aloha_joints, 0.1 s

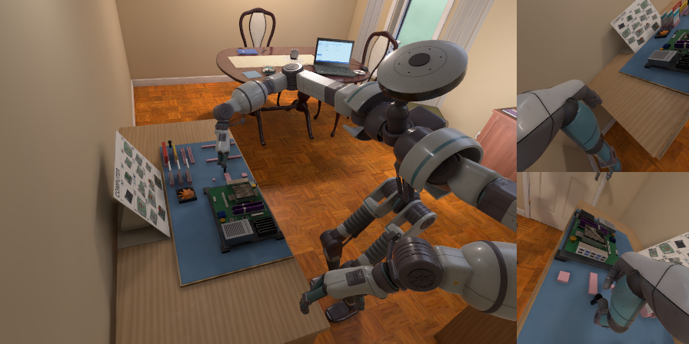R joints 102 79 -88 100 118 -54 -62, 628 -435 67, 0 0 -100, 36 93 0, 12, tips 24 35 133, 26 79 135, 8 54 93. L joints 56 100 -29 129 85 -49 18, 558 415 237, -1 1 -100, -94 34 1, 119, tips 22 14 152, 30 -130 154, 6 -130 154. Torso joints 429. Base. Camera 918 674 949, -31 -72 -63, -94 33 9
[0.977, 1.746, -0.510, 2.245, 1.490, -0.848, 0.316, 1.00, 0.022, 0.014, 0.152, 0.030, -0.130, 0.154, 0.006, -0.130, 0.154, 1.774, 1.381, -1.542, 1.746, 2.052, -0.949, -1.081, 0.10, 0.024, 0.035, 0.133, 0.026, 0.079, 0.135, 0.008, 0.054, 0.093, 0.429, 0.000, 0.000, 0.000]

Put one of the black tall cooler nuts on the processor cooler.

[0.976, 1.745, -0.509, 2.245, 1.490, -0.849, 0.316, 1.00, 0.022, 0.014, 0.152, 0.030, -0.130, 0.154, 0.006, -0.130, 0.154, 1.774, 1.382, -1.542, 1.747, 2.047, -0.946, -1.079, 0.09, 0.024, 0.036, 0.133, 0.026, 0.080, 0.135, 0.008, 0.055, 0.093, 0.429, 0.000, 0.000, 0.000]
